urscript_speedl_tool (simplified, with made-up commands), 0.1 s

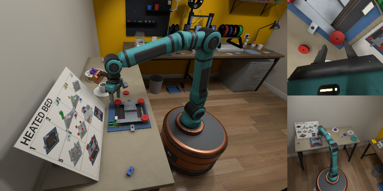R -140 512 624, -1 100 0, -42 -1 -91, 54. Camera 563, 4 61 79, 100 -6 0

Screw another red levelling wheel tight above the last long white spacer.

speedl(in_tool([0.021, -0.105, -0.004, 0.00, 0.00, 0.00]), a=5)
rq_move(135)
